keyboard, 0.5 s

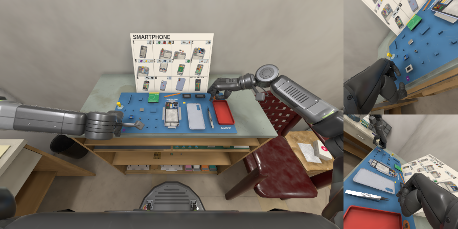R 193 420 417, -33 94 9, -91 -34 25, 0, tips 21 45 80, 17 47 124, 6 44 75, -10 40 66, -23 39 60. L -237 471 281, -23 97 -1, 13 2 -99, 10, tips 17 -29 106, 18 -65 108, 6 -43 74, -10 -40 66, -22 -39 59. Base. Head 0 50. Camera 495, 0 79 61, 100 0 0

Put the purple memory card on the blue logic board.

R> d1 f1 w1 L> d6 f6 w1 j18 x1
